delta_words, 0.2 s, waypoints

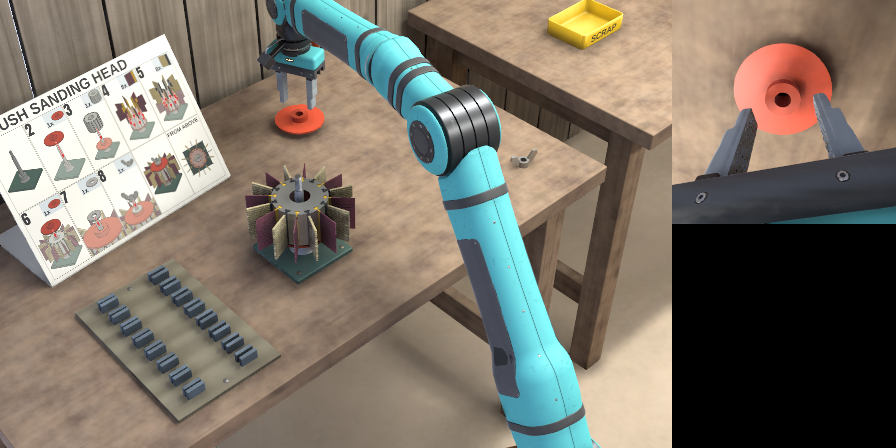R -110 1161 1748, 0 100 -1, -90 0 43, 53. Camera 2025, -2 65 76, 100 3 0

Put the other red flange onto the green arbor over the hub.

R right 1 down 6 away 1 tipaway 0
